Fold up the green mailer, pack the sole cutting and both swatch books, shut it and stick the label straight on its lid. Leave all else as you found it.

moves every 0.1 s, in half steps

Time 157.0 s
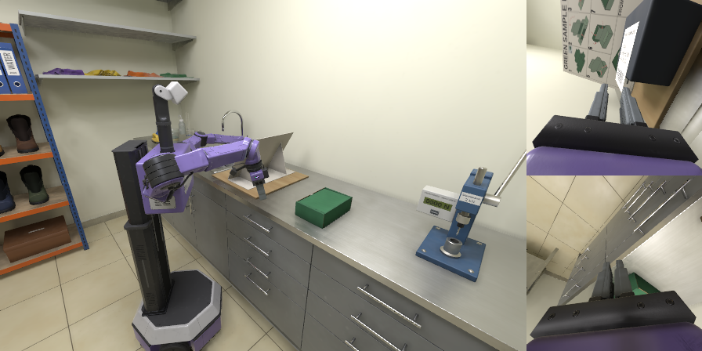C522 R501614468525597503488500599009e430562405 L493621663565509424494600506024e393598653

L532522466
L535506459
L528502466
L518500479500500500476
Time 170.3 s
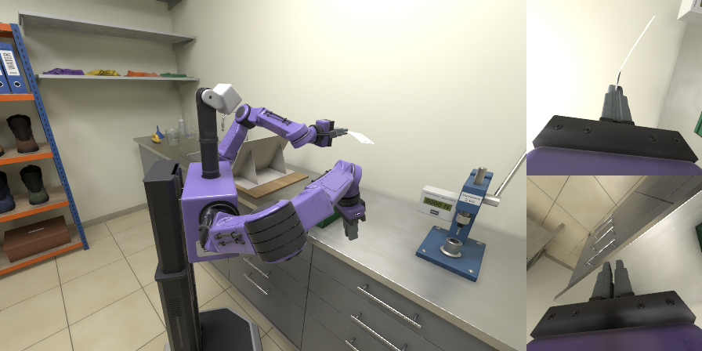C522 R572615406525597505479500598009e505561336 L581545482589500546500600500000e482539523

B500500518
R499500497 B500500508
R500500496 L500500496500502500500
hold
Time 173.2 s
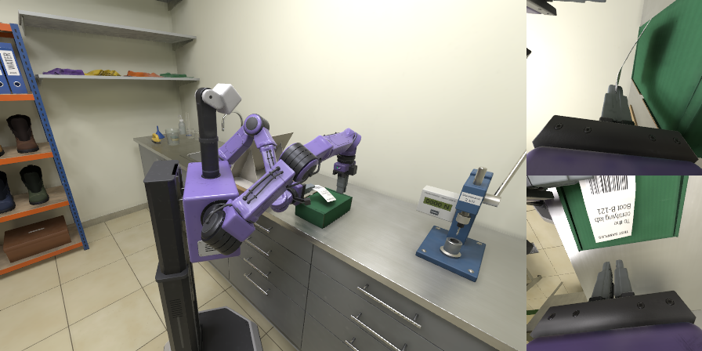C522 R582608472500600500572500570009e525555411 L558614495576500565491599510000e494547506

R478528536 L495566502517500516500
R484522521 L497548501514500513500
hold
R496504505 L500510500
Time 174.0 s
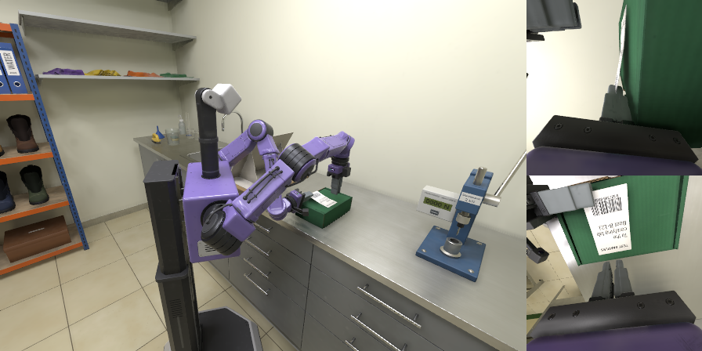C522 R579612477500600500573500568009e524556413 L558623495576501565484597518000e498552501

R475562522 L494498493499498502500
R473580523
R481578518 L495502496
R492564509
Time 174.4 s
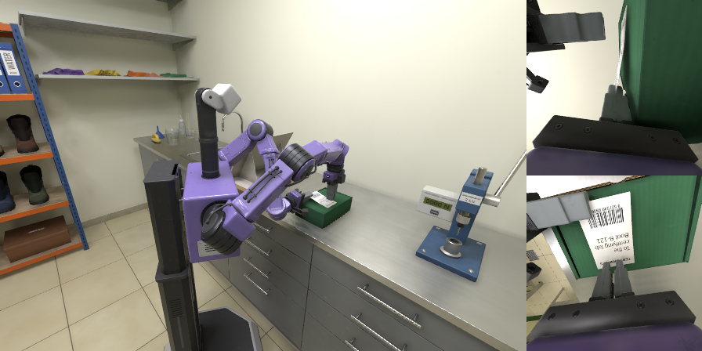C522 R576622480500600500573500568009e524557414 L557623495575501566483597518000e498552501

R496548505
R497530501
L500500500500500500510
L500498500500500500509
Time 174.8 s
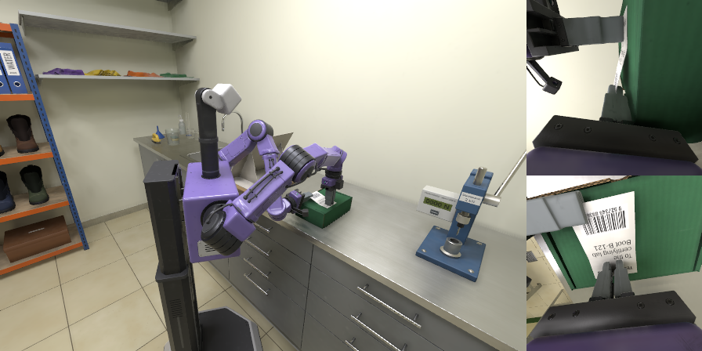C522 R575627481500600500573499568009e525558415 L557623494575501566483597517001e498552501

R500506500499500502500 L499496502502500501500
R500506500 L490500513508500506500
L479498524516500513500
L470496535524500521500
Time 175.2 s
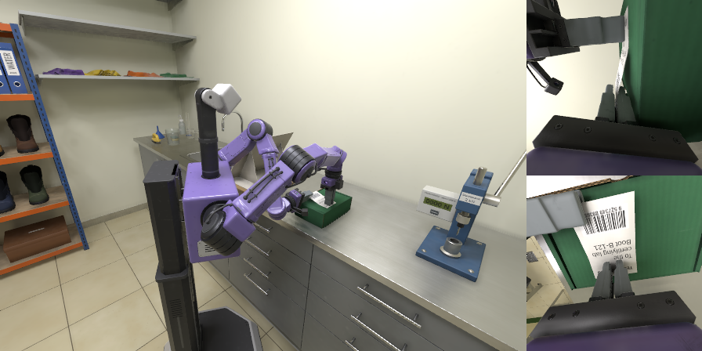C522 R575627481500600500573500568009e525558415 L556622495575502566481596520007e497551502

R502506501 L464492537527500523500
R498496504 L467480525521500518500
R491488511 L466468507513500510500
R473486532e492498514 L465458489
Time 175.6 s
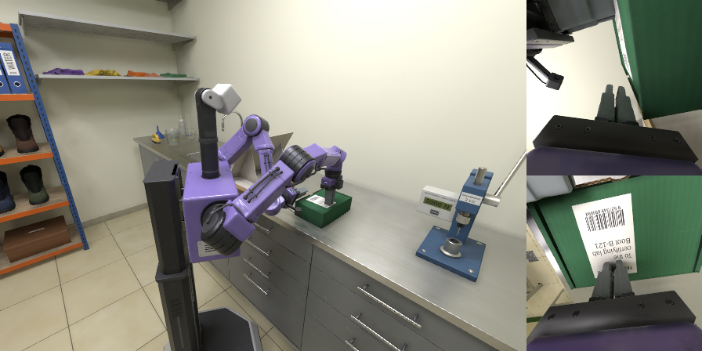C522 R575627481500600500573500568009e525558415 L550620500575502566471591531008e492546503

R454490550e487498525 L460454476
R456504546 L456452470
R472518529 L458452467
R490520513 L461454468
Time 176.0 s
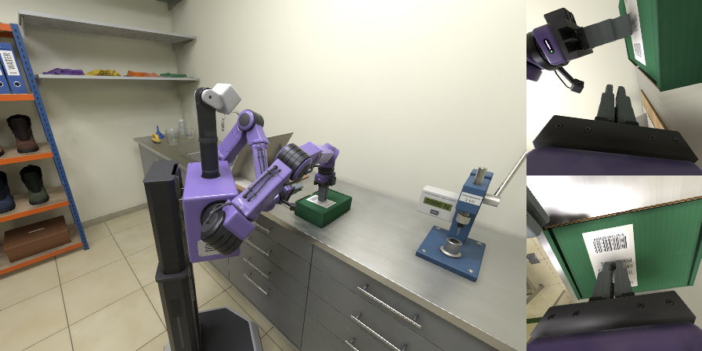C522 R569626487500600500573500568009e523558419 L545613496575502566470590532008e486541503

R498512504 L466458468
R497496503 L469462471
R491488511 L473470477
R470486533 L482478486
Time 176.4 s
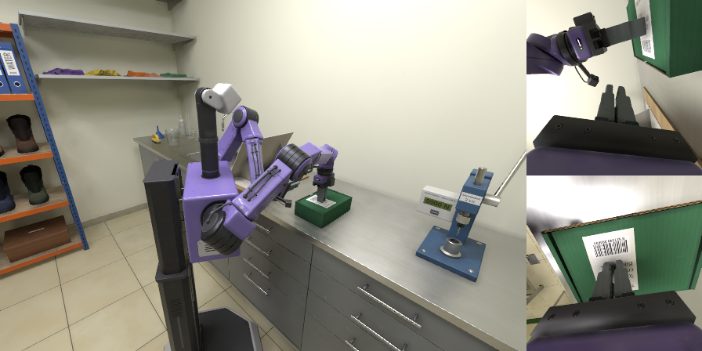C522 R568627488500600500573500568009e523558419 L539606491575502566470590532008e481538502

R454490550
R458506547
R474518530
R490520513 L500500500
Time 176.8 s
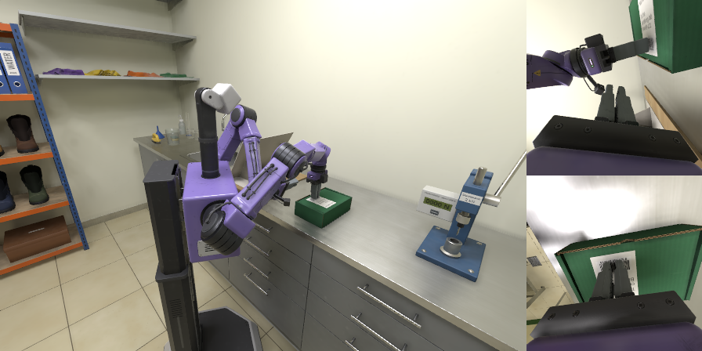C522 R562627495500600500573500568009e520558424 L537604490575502566470590532008e480537502

hold
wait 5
L502500501
hold
hold
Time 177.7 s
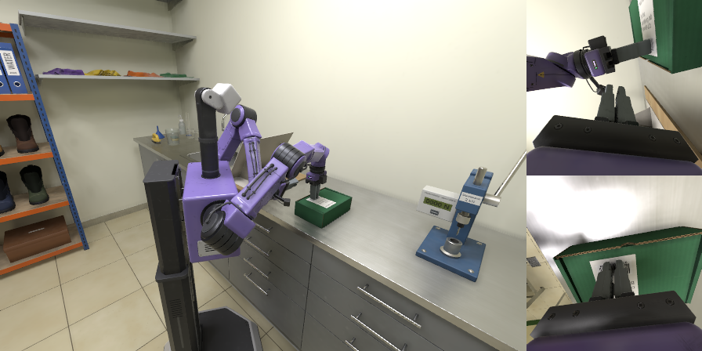C522 R562628496500600500573500568009e520558424 L538604490575502566470590532008e480537502

R502470490500500500504 L500500500500500500504
R506436476500500500515e497478477 L498498499500500500515
R514408454 L497496497
R519406432500500500513 L492492492500500500513
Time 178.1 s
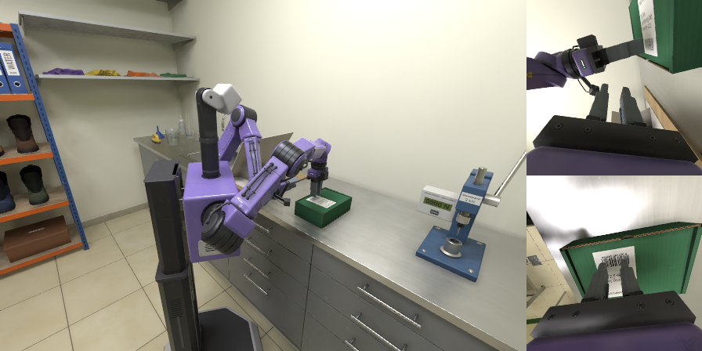C522 R562621493500600500573500568024e519555421 L538604490575502566470590532023e479537502

R523412412 L491490492
R527422398499500502513 L491488492500500500514
R529424393e497460416 L491488492
R527430396 L489488491
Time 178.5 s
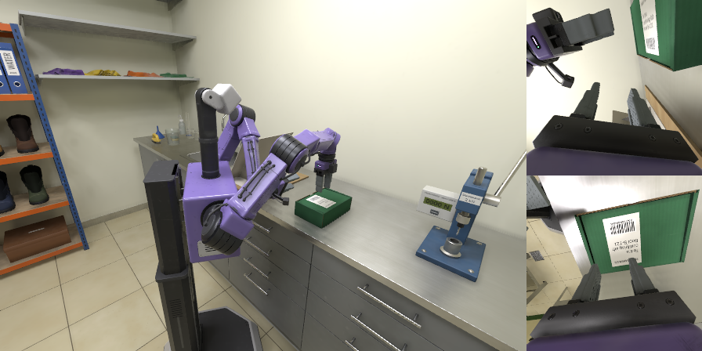C522 R566609480500600500573500568050e518548410 L536603489575502566470590532050e478536502

R520448424
R511472455 L495494496
hold
R502498496
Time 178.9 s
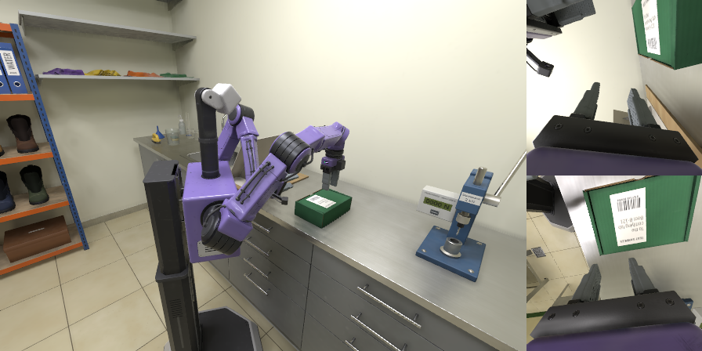C522 R569601469500600500573500568050e518545402 L535601487575502566470590532050e477536502

hold
hold
hold
hold
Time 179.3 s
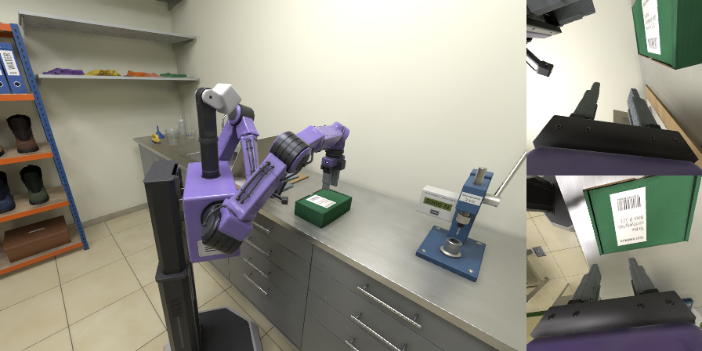C522 R569601469500600500573500568050e518545402 L535601487575502566470590532050e477536502

hold
hold
hold
hold
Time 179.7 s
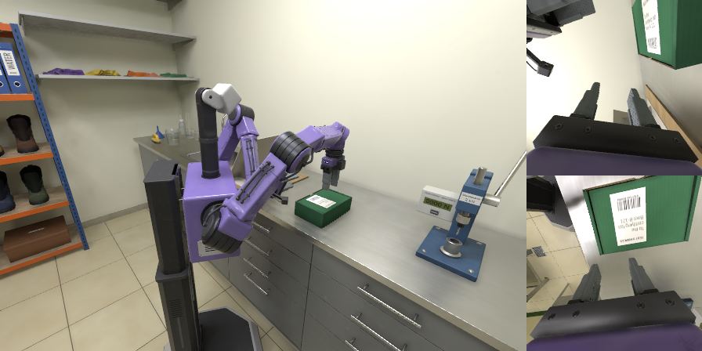C522 R569601469500600500573500568050e518545403 L535601487575502566470590532050e477536502

hold
hold
hold
hold
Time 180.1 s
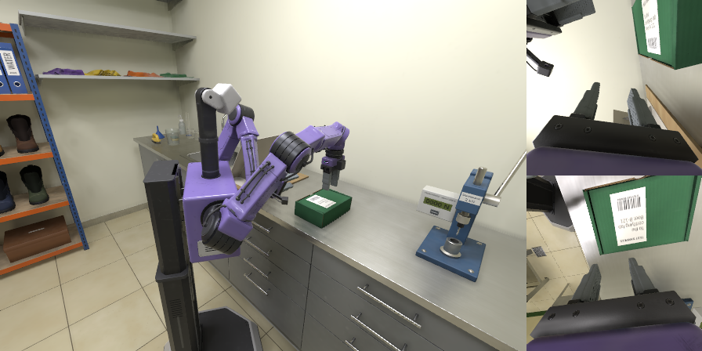C522 R569601469500600500573500568050e518545403 L535601487575502566470590532050e477536502

done
